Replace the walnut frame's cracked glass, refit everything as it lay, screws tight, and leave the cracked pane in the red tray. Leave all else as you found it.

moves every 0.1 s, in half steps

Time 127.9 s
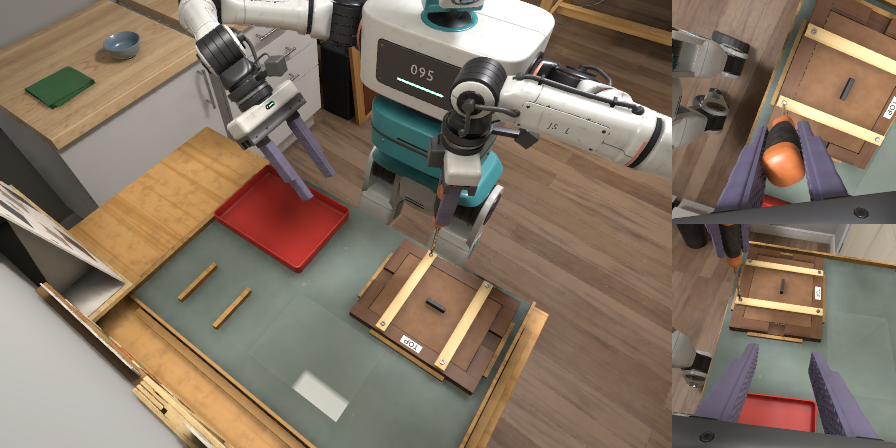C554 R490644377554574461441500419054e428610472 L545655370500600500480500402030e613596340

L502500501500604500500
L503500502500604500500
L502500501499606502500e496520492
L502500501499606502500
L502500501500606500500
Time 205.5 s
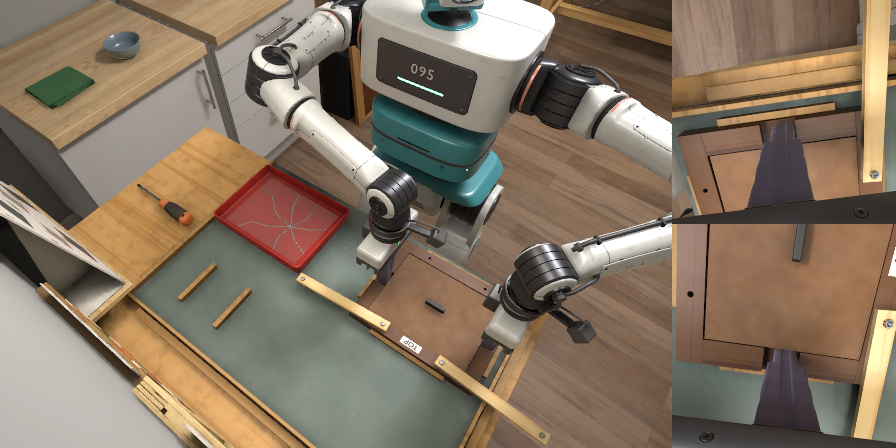C554 R521695358501600499441500419000e470612413 L567694324499600501441500419000e639615344

R507498497 L500508507
R503498500 L502506504
R499498502 L504508501
R496496502 L507504497
R496484502 L508490499
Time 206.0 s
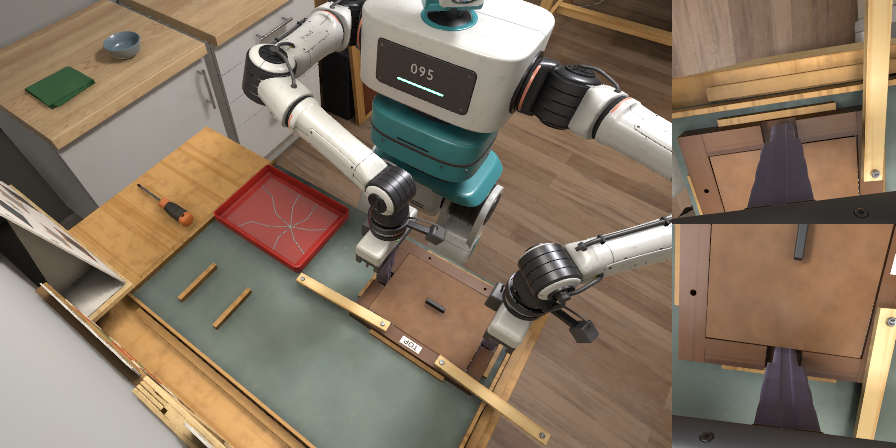C554 R520694359502600498441500419000e469612414 L567694324497600501441499419000e641616345

R497468500 L507474497
R499452502 L503454500
R499444504 L503442502
R499448504 L503448502e504482505
R499462504 L503462500
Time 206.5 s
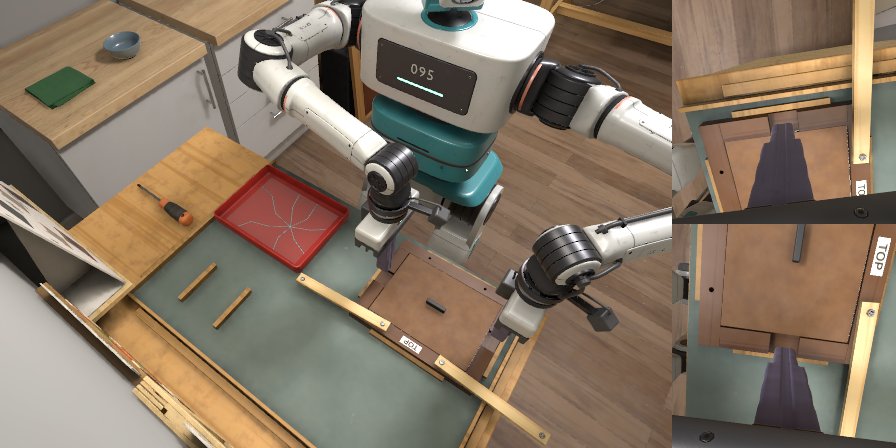C554 R520682359502600498441499419000e468605415 L569682324497600501441500419000e642613346

R502480501 L501480498
L500494500
L500500500
hold
R496500502 L501500498500496500522
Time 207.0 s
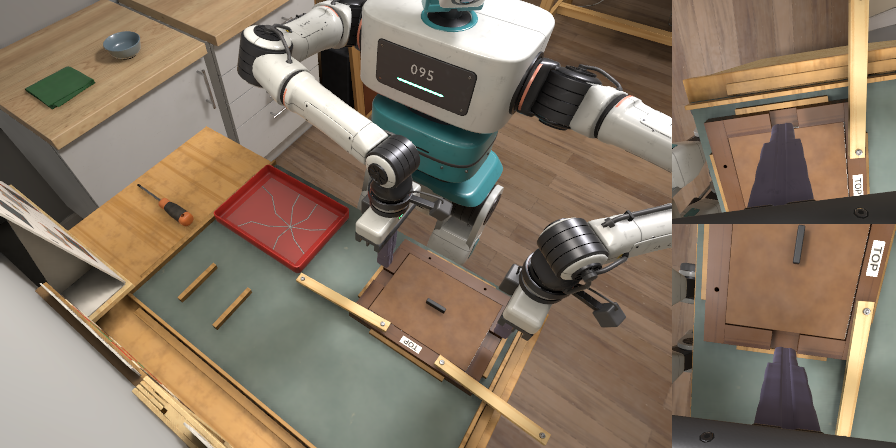C554 R520679360502600498441500419000e468604416 L569679324498600501441500419000e642612346

R476494510500508500500 L504500483500482500500
R452486520502516501500 L509498467501462498500
R430480529502524501500 L511496449501442498500
R419478535502528501500 L516496436501426498500
R413476536503530502500e446476552 L520496431500418497500e486490495
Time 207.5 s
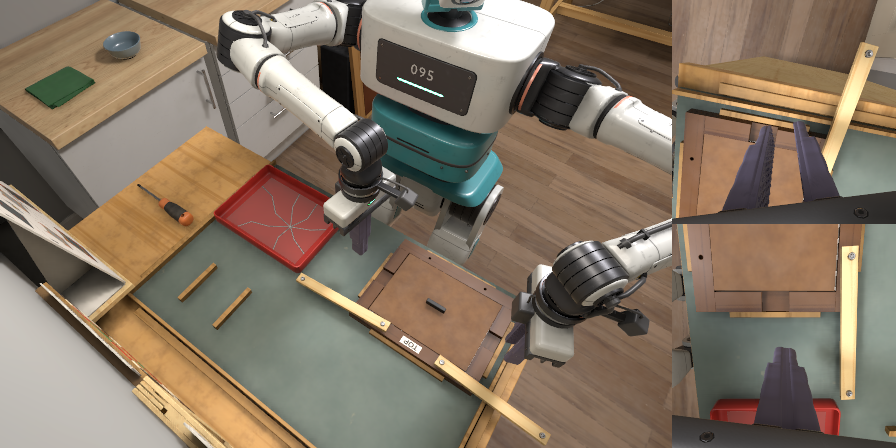C554 R506675366501600498428500430000e457601424 L572679313498600502480501402022e641612345

R416476536503530502500e453478552 L519494428500416497500
R430480529502524501500e463484545 L518494427500418497500
R449486520502516501500e474492533 L518496429500418497500
R475494511502508501500 L519496432498418499500
R492498504 L517496434498424499500
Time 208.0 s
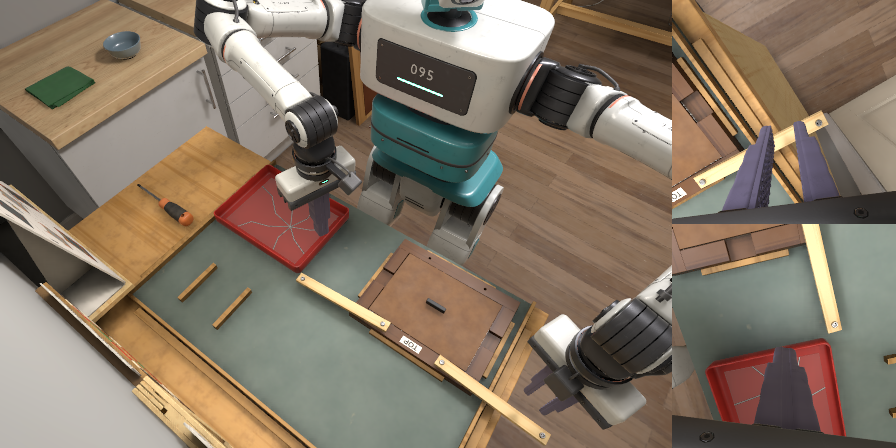C554 R489671372500600499416500445000e447597435 L577677294499600501557501418022e634610342

L515496447498440499500
L508498464498458499500
L504498481498478499500
hold
hold
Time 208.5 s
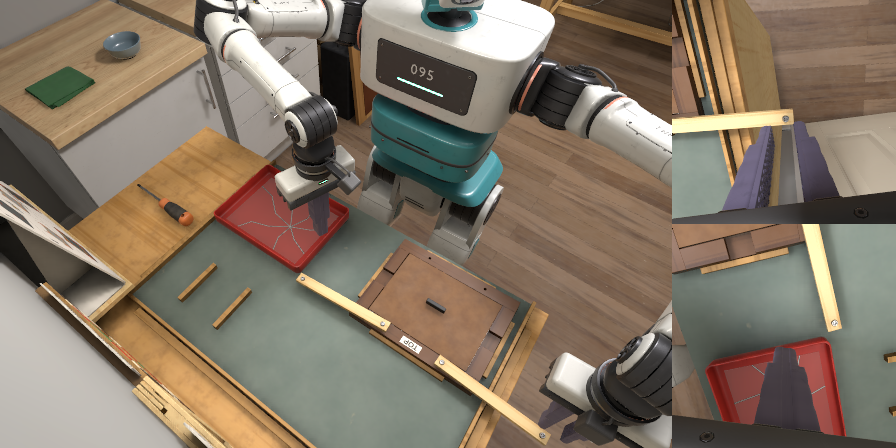C554 R489671373500600499416500445000e447597435 L579677285500600501581501442022e630610340

hold
R476498513500510500500 L502526501
R453496525500520500500 L503552502e506508502
R436496535501526498500 L503554502e503510500
R427496541501530498500 L500542500
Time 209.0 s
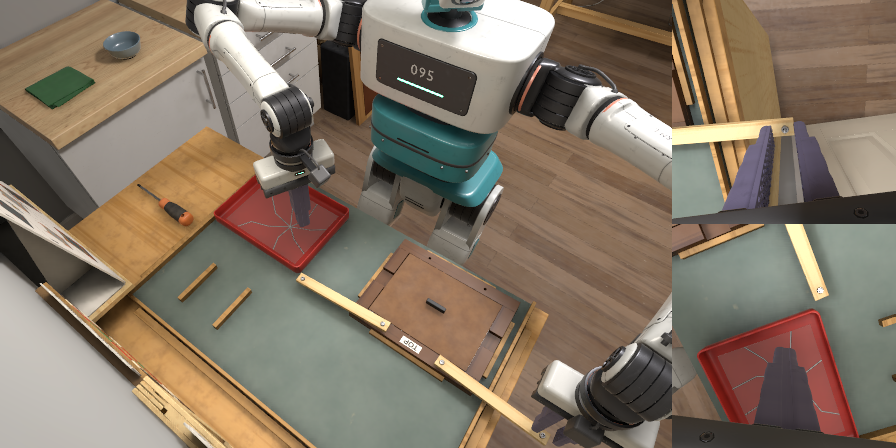C554 R478670379500600500409500459000e442597442 L580686285500600500581500442022e631611340

R420494544500530500500 L500536500
R420494544502530501500 L500526500498500499485
R423494543502532501500 L500512500
R424494542502530501500e477502560
R421496542502526501500e482500561 L502498501
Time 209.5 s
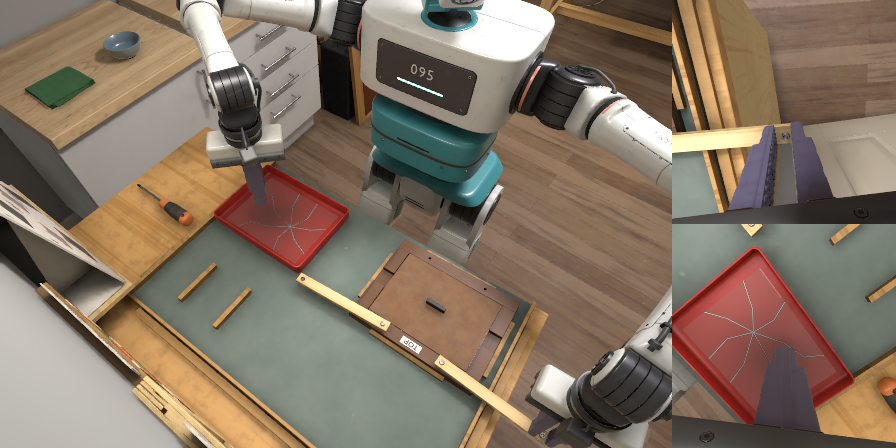C554 R456668391500600500401500487000e433599460 L580690285500600500581500442008e631613340

R421496539500522500540 L502492501
R419498538500512500540 L500488500500500500497
R417500537500502503540 L500488503
R419504535502490501540 L512494518
R418506533500478500540 L523498536
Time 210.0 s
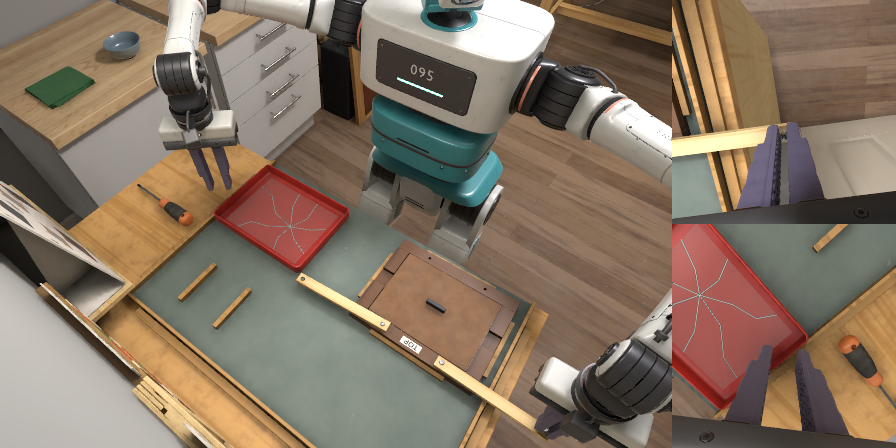C554 R433669401501600500401501490036e429602475 L582688288500600500581500442008e633613341

R418510533500466500529 L530498551
R418512530500456503500e495512524 L530498558
R417514527500448503500e497508518 L526500563
R417514524500442500500 L521502567
R415516526500438500500 L516500568
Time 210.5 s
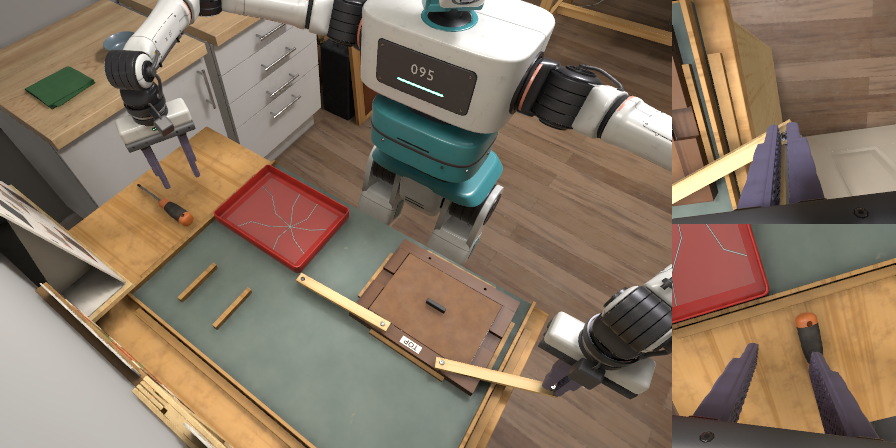C554 R410672409501600500416501446055e428607482 L589688305500600499581499442008e648617350

R418516525500440503500 L509500567
R432512520500448503500 L503500568
R447508516499460502500 L500500569
R470504508499478502500 L493500569
L486500568
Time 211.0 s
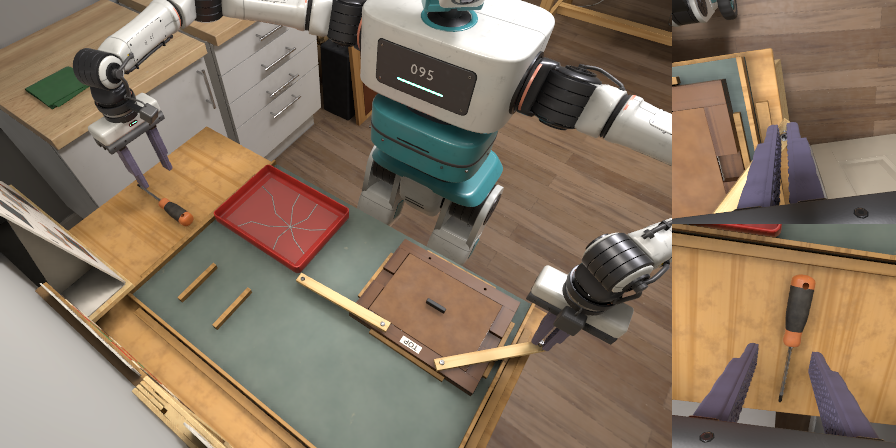C554 R396675413500600500441500420055e427610482 L588688325500600499581499442008e656621356

L480502567
L476502564
R500500500 L470500562
L464500561
L458500556e475480477
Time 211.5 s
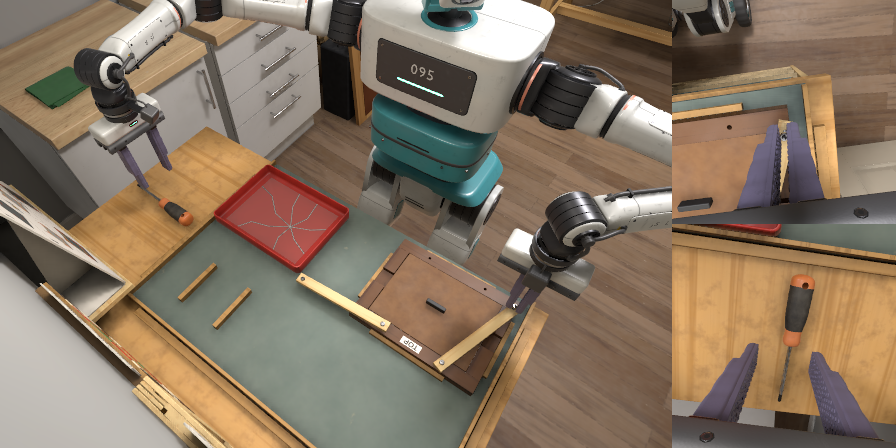C554 R396675413500600500440500420055e427610482 L580688342500600499581499442008e655620355

L457500550e468476472
L460500543e467474474
L467502533
L480502518
L494504505
